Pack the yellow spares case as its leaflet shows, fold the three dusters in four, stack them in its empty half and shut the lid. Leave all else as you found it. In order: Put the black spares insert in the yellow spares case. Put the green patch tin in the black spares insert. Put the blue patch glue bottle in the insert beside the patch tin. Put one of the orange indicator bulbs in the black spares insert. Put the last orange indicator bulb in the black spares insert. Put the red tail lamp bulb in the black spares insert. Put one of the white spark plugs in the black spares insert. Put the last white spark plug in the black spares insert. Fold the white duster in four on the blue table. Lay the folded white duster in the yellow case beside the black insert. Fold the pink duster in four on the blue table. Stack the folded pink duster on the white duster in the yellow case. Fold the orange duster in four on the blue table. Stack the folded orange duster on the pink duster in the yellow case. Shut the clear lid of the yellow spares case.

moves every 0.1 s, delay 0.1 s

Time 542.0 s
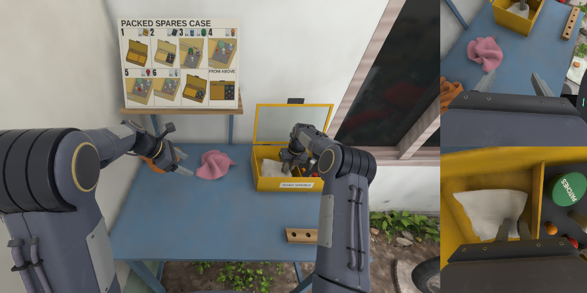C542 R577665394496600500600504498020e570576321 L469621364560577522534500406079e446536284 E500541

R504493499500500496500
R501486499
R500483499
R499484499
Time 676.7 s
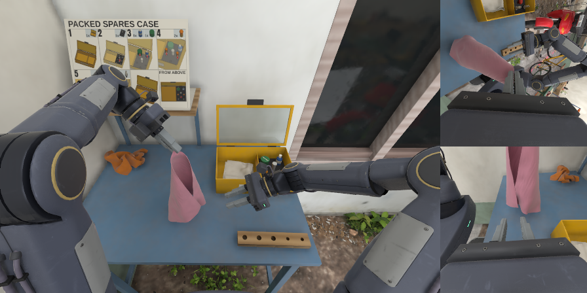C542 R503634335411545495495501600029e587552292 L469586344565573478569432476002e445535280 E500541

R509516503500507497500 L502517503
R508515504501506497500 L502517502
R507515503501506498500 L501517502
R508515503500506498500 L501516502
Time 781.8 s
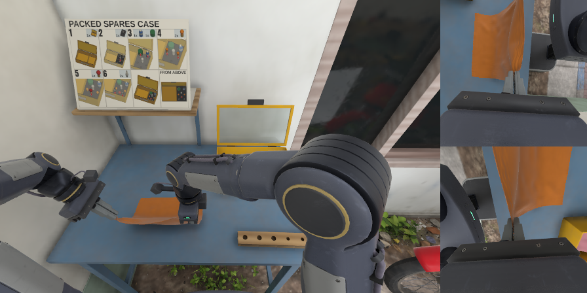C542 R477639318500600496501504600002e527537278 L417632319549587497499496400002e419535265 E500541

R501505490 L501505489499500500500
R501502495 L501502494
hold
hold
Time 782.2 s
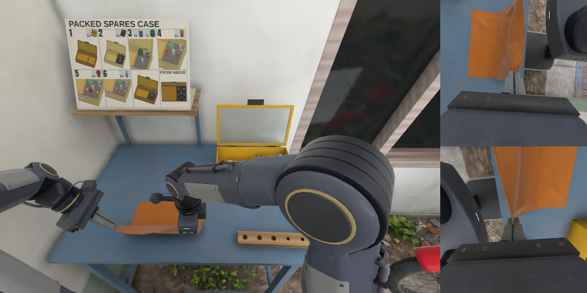C542 R477641314500600495501505600002e527536278 L417635315548587496500495400002e419535264 E500541

hold
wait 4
R501500503499500500500 L501500502499500500500
R501500506498500500500e495503504 L501501506
R501501510497500500500 L501502511498500500500
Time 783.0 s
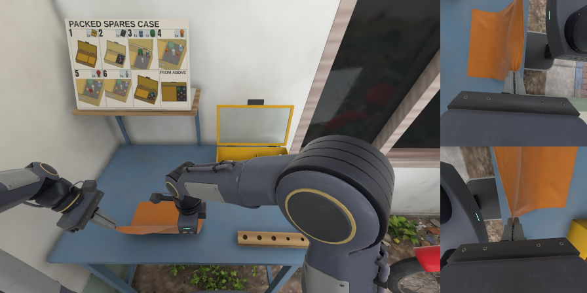C542 R477641316500600494500506600002e526537279 L417635316548587495500494400002e419535266 E500541

R501501512497500500500 L501502513496500500500e505504523
R501501513496501500500 L501502514496500500500e506505525
R501500513496501500500 L501503514497500500500
R500500513497500500500 L501503514497500500500
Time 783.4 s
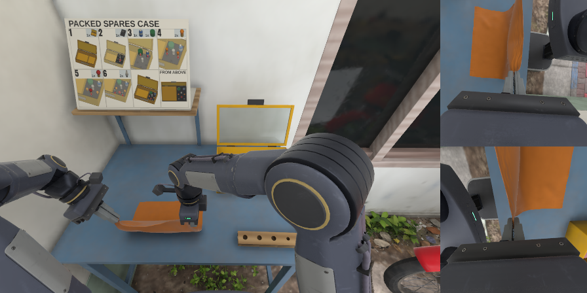C542 R477641321500599489501511599002e525540284 L417636322548587490499489401002e421537276 E500541

R501501513497500500500 L501503514496500500500
R501503514495500500500 L502504515495500500500
R501504515494500500500 L501507517494500500500
R501505515494500500500 L501508517494500500500
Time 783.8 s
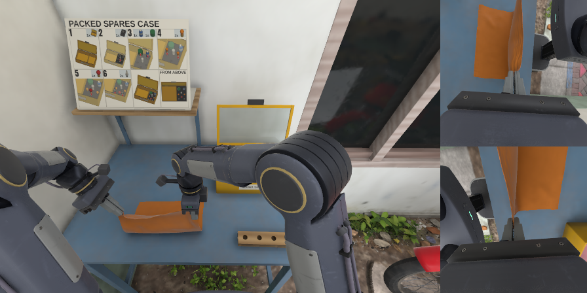C542 R477643328500598482501518598002e523544291 L417638329548586484499482402002e422542287 E500541

R501505515494500500500 L501507517494500500500
R501505514493500500500 L501507517494500501500
R501506514493500501500 L501508516494500501500
R501508514494500501500 L501510514494500500500
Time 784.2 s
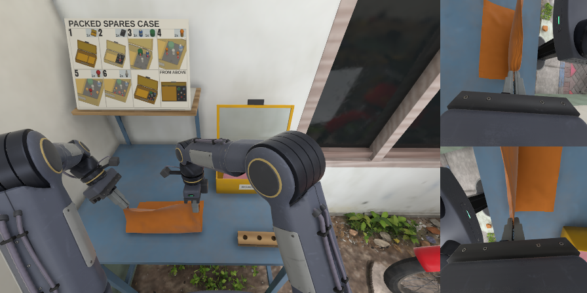C542 R477645334500596472501528596002e521551300 L417642337548584476499473404002e423548298 E500541

R501509513495500500500 L501511513495500500500
R501510511495500500500 L501512512496500500500
R501511511495500500500 L501512512495500500500
R501511512495500500500 L501512512495500500500
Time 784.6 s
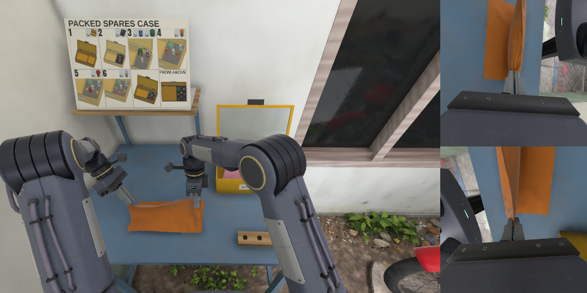C542 R477649340500593464500536593002e519559307 L417647343548582469499465406002e423556307 E500541

R501511512495500500500 L501513512495500500500
R501514510495500500500 L501516511495500500500e502525522
R501517509494500500500 L501519510494500500500
R501518509493501500500 L501520508494500500500
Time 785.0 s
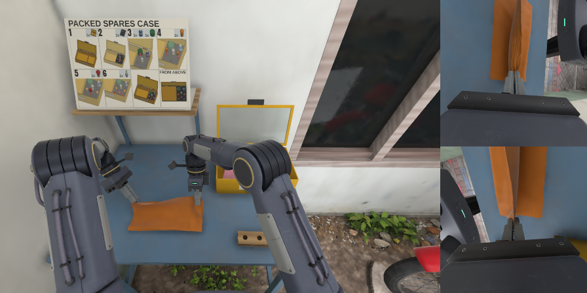C542 R477656346500590457500543590002e517569314 L417654349548579462499457410002e424567316 E500541

R501518508494501500500 L501520507494500500500
R501520506493500501500 L501521506493500500500
R501520504493500501500 L501520504493500501500
R501513502496500500500 L501513502496500500500
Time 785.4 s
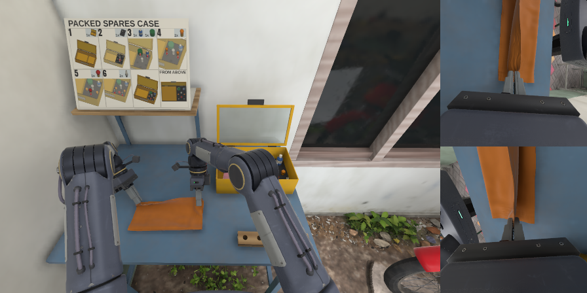C542 R477664349499585447501553585002e516583321 L417664352548574453499447415002e423579323 E500541

R501503499499500500500 L501503500499499500500
R501499498
hold
hold
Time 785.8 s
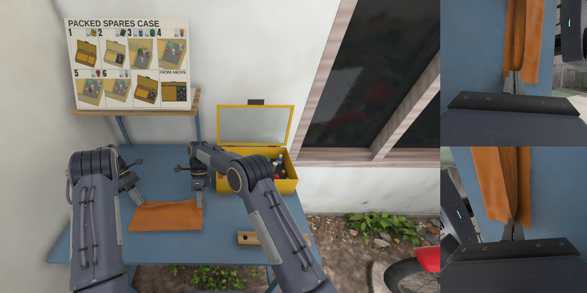C542 R477666349499584445501555584002e516584321 L417666352548573452500446416002e423580323 E500541

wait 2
L500499500
hold
L501499499
hold
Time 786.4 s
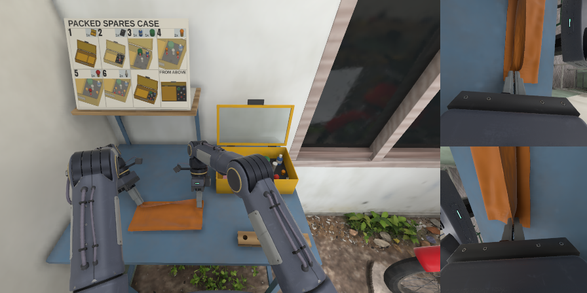C542 R477666349499584445501555584002e516584321 L417666353548573452500446416002e423580323 E500541

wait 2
R501498499500500500517 L501498499500501500517
R501497499 L501497499
L501498499500500500500
hold
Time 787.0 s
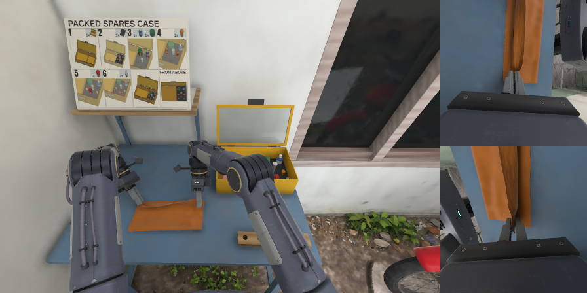C542 R477666349499584445501555584019e516584321 L417665353548573452499446416006e423580323 E500541

hold
R501499500 L500498499
R501495502 L498495501
R501492504 L497492504
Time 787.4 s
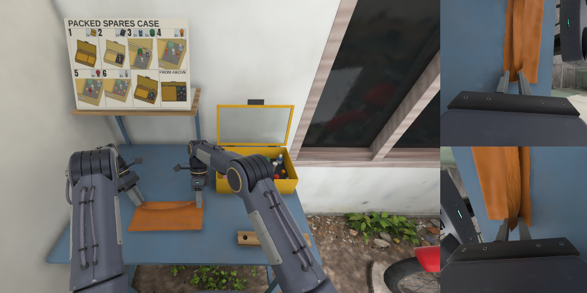C542 R477665350499584445501555584019e516584321 L416665353548573452499445416019e422580323 E500541

R501490505 L496491505
R501490505 L495491504
R501489505 L495491504
R501489504 L496491504
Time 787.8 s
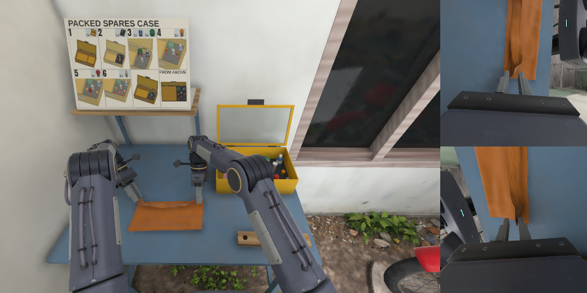C542 R477661353499584445501555584019e516585321 L414661355548573452499446416019e421581323 E500541

R501488503 L498489503
R501487502 L500486502
R501486502 L501485502
R501487501 L502486501
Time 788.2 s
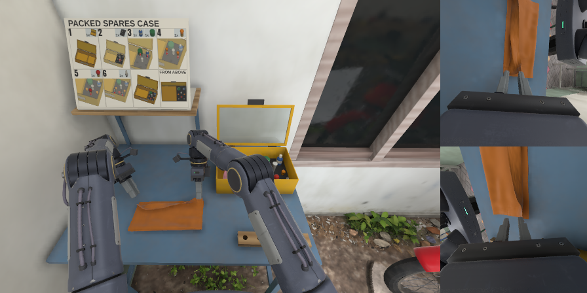C542 R477656355499584445501555584019e516584321 L413656357548573452499445416019e421580323 E500541

R501491500 L501491500
hold
hold
hold
hold
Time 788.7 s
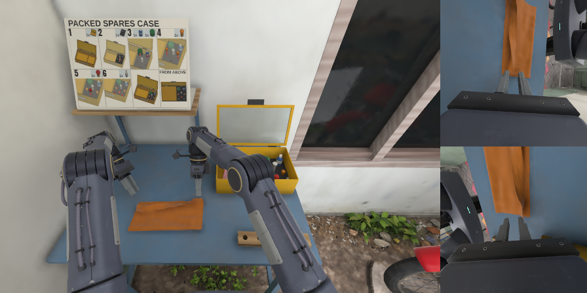C542 R477653355499584445501555584019e516584321 L413654357548573452499445416019e421580322 E500541

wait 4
R501499497501503499500 L502500497502500502500
R501499495502507498503 L503500494504501503497e509487496
R501499492504511498500 L504500491507501505500e512478493
R502499490505514497504 L503500490509501506500
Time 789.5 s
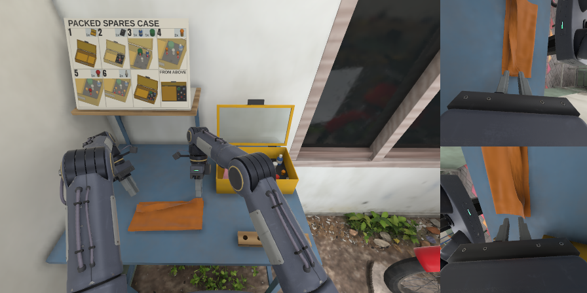C542 R477653354497585447508553584019e518578319 L414654356545577455500449414019e424573320 E500541

R502498489505516497500 L503500488510502507497
R501499490505516497500e504477487 L503500489509502507495
R502499491505515497500 L504500489509502507500
R502498490505515497504 L503500489510502507500
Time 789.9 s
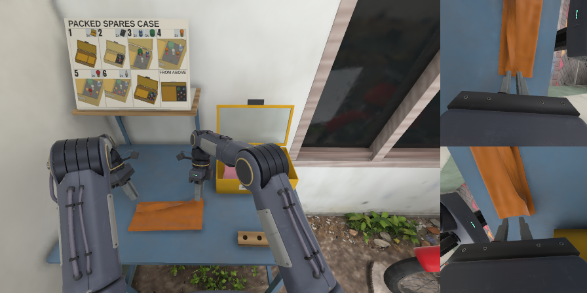C542 R477653350490589455531546584023e520567314 L415655351536586465502462408011e428561313 E500541

R502498490505516497500 L503500489510501507500
R501498490505516497500 L504500489509501507500
R502499491504515496500 L504500489509502507500
R502499491504515496503 L503499490509502507496
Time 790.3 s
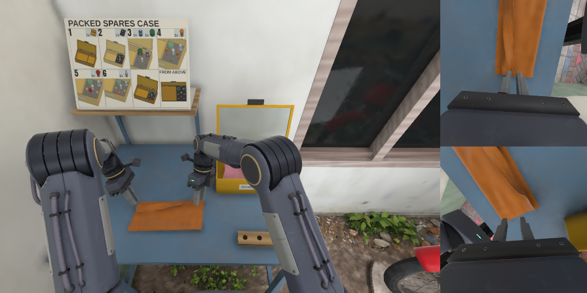C542 R477653346485592465552538577027e522558307 L416655347527594478503476403011e431551304 E500541

R502498490505516497500 L503499489510501506500
R502498490505515497500 L503500489509501506500
R502500490505514497500 L502502491507501506500
R500502490505514497500 L502504494506501505500
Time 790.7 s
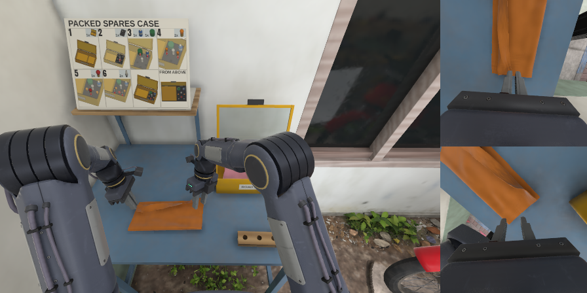C542 R478653342483595475571529564030e522551300 L417656343517598491503490401004e433544296 E500541

R500502489504514497500 L502505495506501504500
R500502489504514497503 L501505494505501504495e504496495
R501502489504514497500 L501505494505501503500e504496496
R500502489504514497500 L502505494505501503500
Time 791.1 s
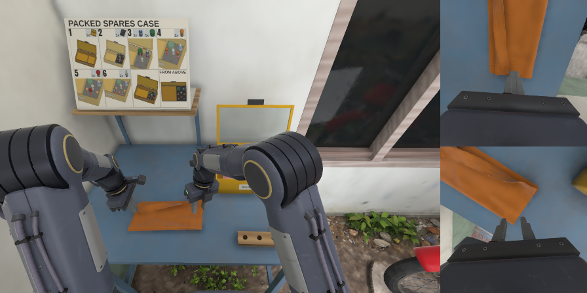C542 R478654338483597485584522549030e519547293 L417658340511599499502498400000e434542293 E500541

R500502489505514497500 L502506494505501504500
R500502489505514497500e487494480 L501506494506501504500
R501502489504514497500 L501505494506501504500
R501503489504514497500 L501505494505501504500
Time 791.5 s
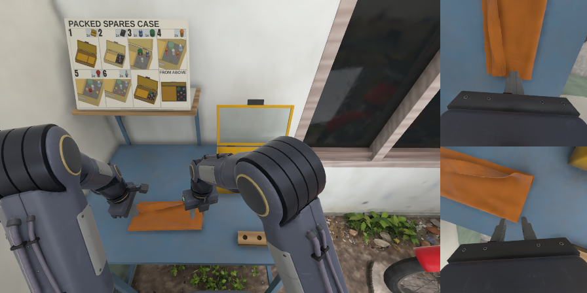C542 R477656333486599495594515531033e514544285 L418662338506600507500507400000e434540291 E500541

R501504491504514497500 L501507497
R500504492504515496500 L501510499
R500505493505515496500 L501511500
R500505493505513497500 L501510500
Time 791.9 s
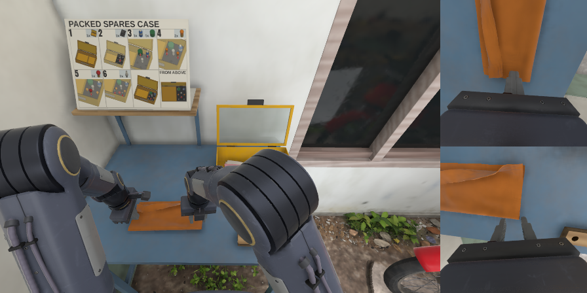C542 R477658330491600504599508509033e508544276 L418666337503599510499510401000e434542293 E500541

R500502495503508499500 L501506500
R501500498
hold
hold
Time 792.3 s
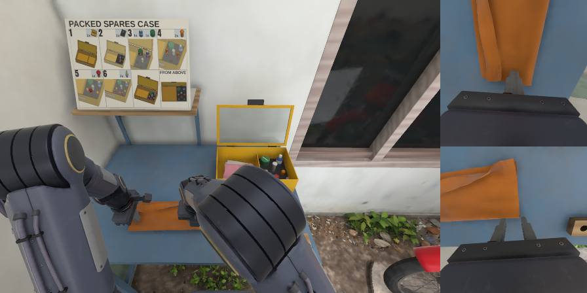C542 R477659328494599509600506499033e506544274 L418668338503599510499510401000e433543295 E500541

L501499502
L501499505
L501499508
L500499511
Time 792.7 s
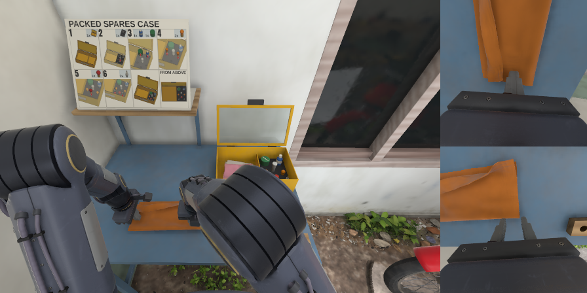C542 R477659328494599509600506499033e506544274 L418668339503599510499510401000e434544296 E500541

L500499512
L501499512
L501499511
L500499511
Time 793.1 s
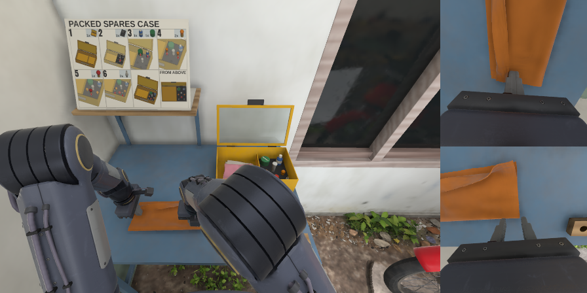C542 R477659328494599509600507499033e506544274 L418668345503599510499510400000e435545299 E500541

L500498512
L500499512
L501499511
L501499512
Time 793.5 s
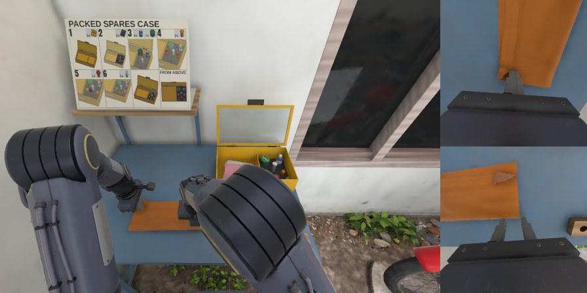C542 R477659328494599509600507499033e506544274 L418668350503599510499510400000e435547301 E500541

L500499512e505506507
L500499512
L501498512
L501499511
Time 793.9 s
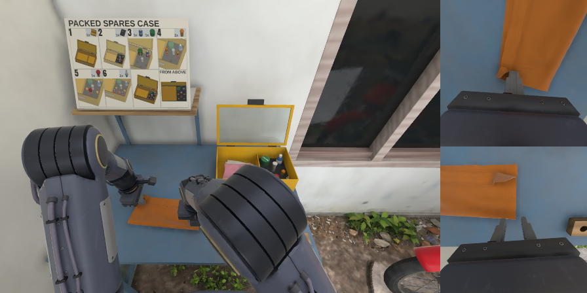C542 R477658328494599509600507499033e506544273 L417668356503599510499510400000e437549304 E500541

L500499511
L500497512
L501489509
L501481506
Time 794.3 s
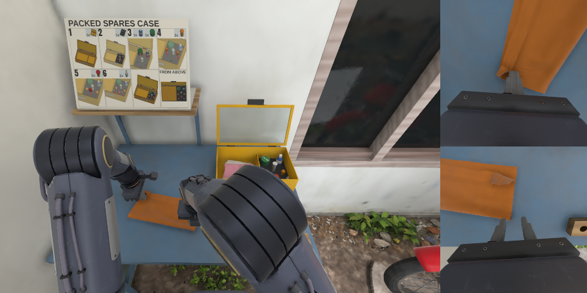C542 R477658328494599509600507499033e506544273 L417667361503599510499510400000e437551306 E500541

L500476505
L500477504
L501486502
L501495500
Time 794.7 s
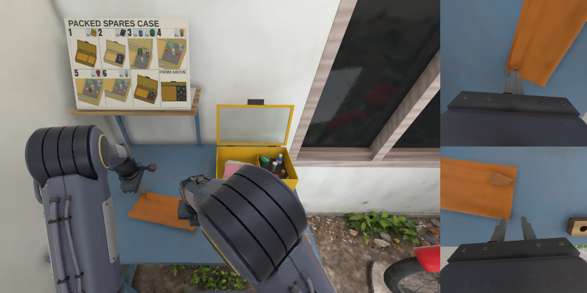C542 R477658328494599509600506499033e506544273 L417658364503599510499510401000e438548302 E500541

hold
hold
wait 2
R501499501500497500500
R500499504500493500500 L501499499499501500510
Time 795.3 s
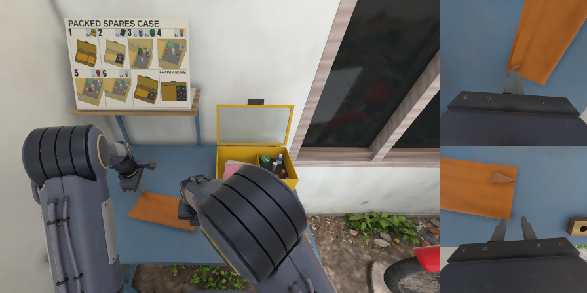C542 R477658329494599508600506501033e506544274 L417657364503599510499510401000e438548303 E500541

R500500506500489501500 L501499500498502499508
R500500507500486501500 L501500500498503499509
R501499509501484501500 L502500500498503499500
R500498509501483501503 L501499499498502499506
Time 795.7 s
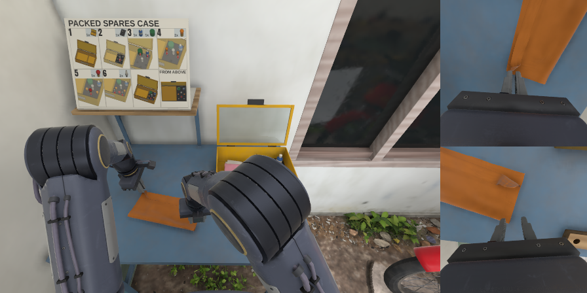C542 R477658332491599507597507521033e509544279 L418658364505600507495507400006e437549304 E500541

R500498509500484501500 L501499500498502499500
R500499509500484501500 L501500500497503499504
R500499509501484501500 L501500499497503499500
R500499508501484501500 L501499499498502499503
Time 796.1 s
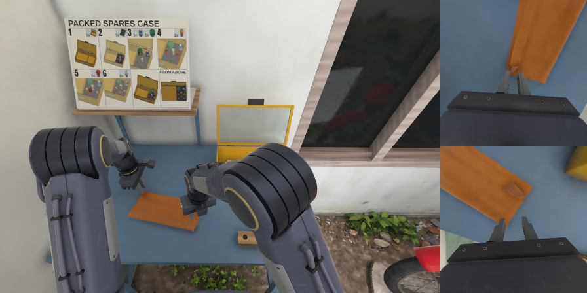C542 R476658337488599505589508545036e514545285 L417658364507600502492503400016e436551305 E500541

R500499508501485501500 L501499499498502499500e501504506
R500499509500485501500 L501499500498503499504e501505507
R500499509500484501500 L501500500497503499500
R501499508500484501500 L501500499497503499503
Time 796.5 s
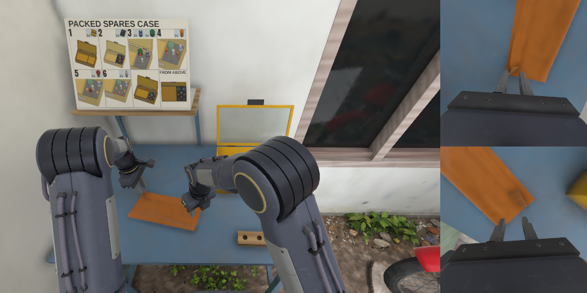C542 R476658341486599502575509565036e517547291 L417658364509600498488499401023e437552307 E500541

R500499508501484501500 L501499500498503498500
R500499508501484501500 L501499500498502498504
R500499509500484501500 L500499499498502499500
R501499509500485501500e504507511 L501499499497503499503
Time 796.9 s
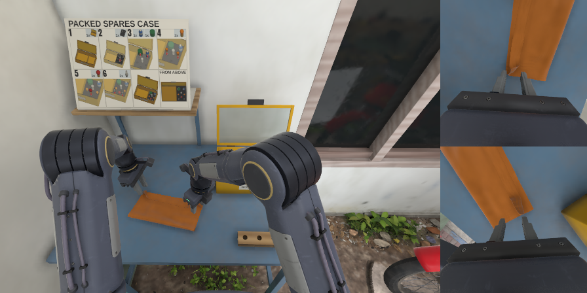C542 R476658345484599499557510582036e521549297 L417658364511599494484496401030e435554309 E500541

R501499508501484501500 L501499499497503499500
R500499508501484501500 L501500500498502499504
R500499509500484501500 L501500500498502499500
R501499509500485501500 L501499500498503499500
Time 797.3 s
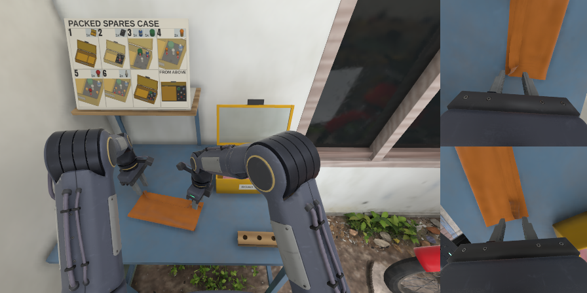C542 R476658349484599496535510593036e523552301 L418658365512599490480492402037e435556310 E500541

R501499506501488501500 L501499499498502499500
R501499503501493501500 L501499499499501500500
R500499501500497501500
R501499500500499500500 L501499499500500500500
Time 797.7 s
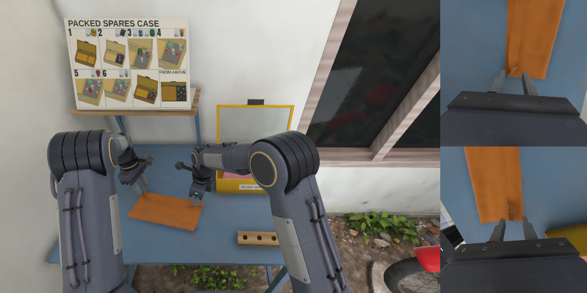C542 R476658351483598494523510597036e524553304 L418658365513598488478491403037e435557311 E500541

hold
L500499499
hold
hold
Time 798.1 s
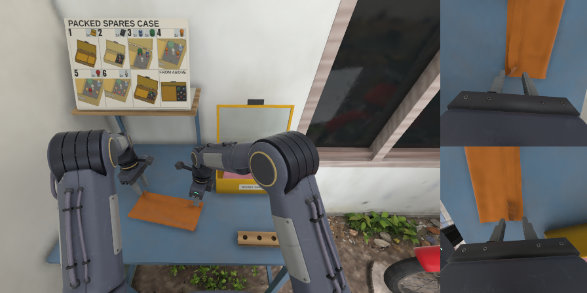C542 R476658351483598494522510597036e524553304 L417658365513598487478490403037e435557311 E500541

R500500499 L501499499501502501500
R500501499501500498500 L502500499502504502500
R500501498502500497500 L502500499503507504500
R500501497503500496500 L501501499503508505500
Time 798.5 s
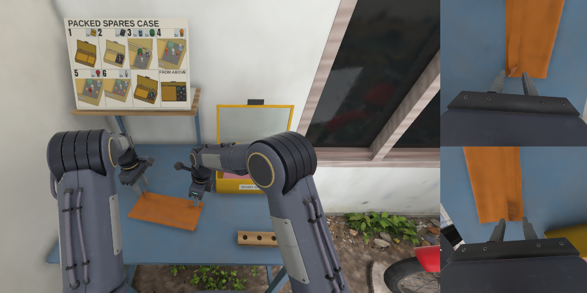C542 R476658351486599495523508597036e523553303 L418659365509599489472492404037e436556310 E500541

R499502497503500496500 L502501499503508505500
R499502498503500496500 L502501500504509505500
R500502498503500495500 L502501500504509505500
R500502497503499495500 L503501500503509504500
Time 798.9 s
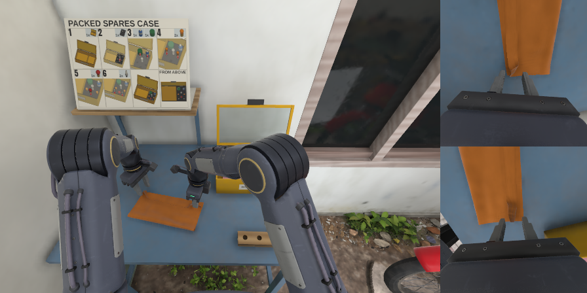C542 R475659350493600500523502597036e518553300 L418660365501600494460495408037e438554309 E500541

R500504498 L502503500502505502500
R500507499 L502506499501502501500
R501509499 L501508499
R501509499 L501508500
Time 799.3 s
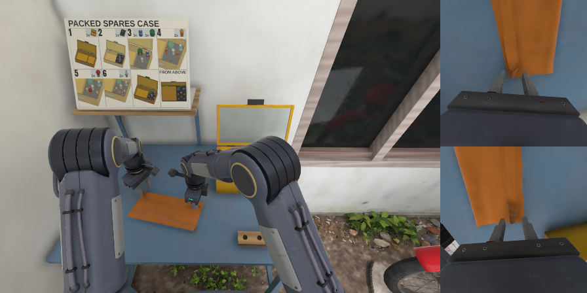C542 R475662350495600501522500597036e516555300 L419662365498600496456495411037e439554309 E500541

R501508499 L501507500
R501508499 L501507499e503505505
R501506499 L501505499e503504505
R501503499 L501502500
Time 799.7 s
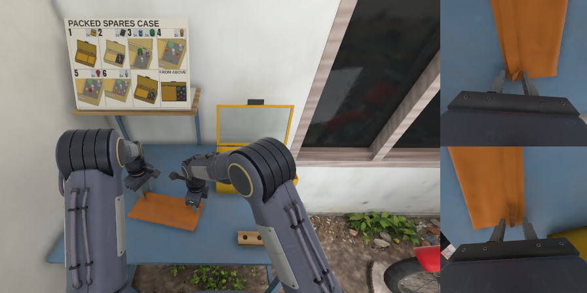C542 R475666350495600501522500597036e515556302 L419666365498600496456495410037e440556311 E500541

R500501499
L501500499
hold
hold
R501499499500500500464 L500499499500500500463
